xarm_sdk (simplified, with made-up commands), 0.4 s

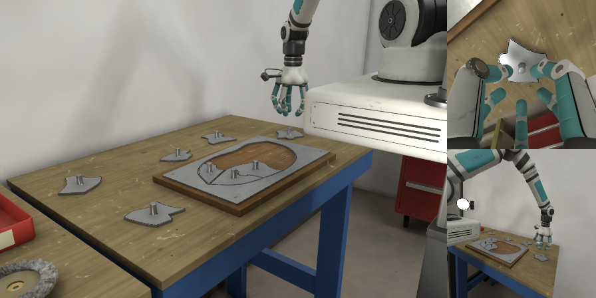R 520 -301 91, 0 0 -100, 10 -99 0, 49, tips 0 -33 146, 31 -10 147, 19 26 146, -19 26 146, -31 -10 146. Base. Camera -162 757 380, 65 -69 -32, -73 -68 -1
arm.set_servo_cartesian([520.2, -301.1, 90.6, -179.7, -0.1, 5.7])
arm.set_gripper_position(264)
arm.move_thumb(0.0, -32.8, 146.2)
arm.move_index(31.1, -10.0, 146.7)
arm.move_middle(19.2, 26.0, 146.4)
arm.move_ring(-19.0, 26.3, 146.3)
arm.move_little(-31.3, -9.9, 146.4)
base.move(0.0, 0.0, 0.0)

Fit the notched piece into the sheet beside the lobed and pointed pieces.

arm.set_servo_cartesian([520.1, -301.2, 51.8, -179.7, -0.1, 5.7])
arm.set_gripper_position(210)
arm.move_thumb(0.0, -27.3, 146.2)
arm.move_index(24.6, -7.6, 146.8)
arm.move_middle(16.2, 22.0, 146.4)
arm.move_ring(-16.3, 22.0, 146.3)
arm.move_little(-25.6, -8.6, 146.4)
base.move(0.0, -0.2, 0.0)
